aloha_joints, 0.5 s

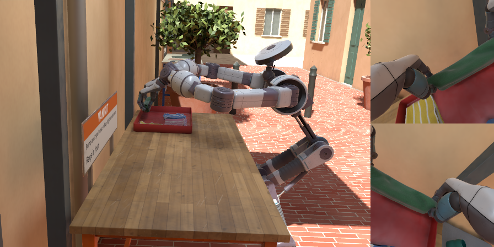R joints 134 36 -91 88 60 -70 61, 942 -124 948, 9 0 -100, 99 -6 9, 0, tips 22 50 152, 29 71 154, 6 69 153. L joints 127 35 -81 87 56 -74 54, 944 116 949, 9 1 -100, -100 1 -9, 0, tips 22 -51 151, 30 -71 154, 6 -67 153. Torso joints 273. Base. Camera 725 2383 1459, -1 -97 -26, -100 0 4
[2.215, 0.610, -1.412, 1.518, 0.979, -1.284, 0.938, 0.00, 0.022, -0.051, 0.151, 0.030, -0.071, 0.154, 0.006, -0.067, 0.153, 2.331, 0.625, -1.586, 1.530, 1.044, -1.227, 1.056, 0.00, 0.022, 0.050, 0.152, 0.029, 0.071, 0.154, 0.006, 0.069, 0.153, 0.273, 0.000, 0.000, 0.000]

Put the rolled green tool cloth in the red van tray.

[2.188, 0.606, -1.412, 1.508, 0.975, -1.274, 0.936, 0.00, 0.024, -0.071, 0.143, 0.029, -0.055, 0.148, 0.006, -0.062, 0.150, 2.304, 0.623, -1.587, 1.525, 1.034, -1.218, 1.059, 0.00, 0.025, 0.072, 0.142, 0.029, 0.057, 0.148, 0.006, 0.063, 0.150, 0.273, 0.000, 0.000, 0.000]
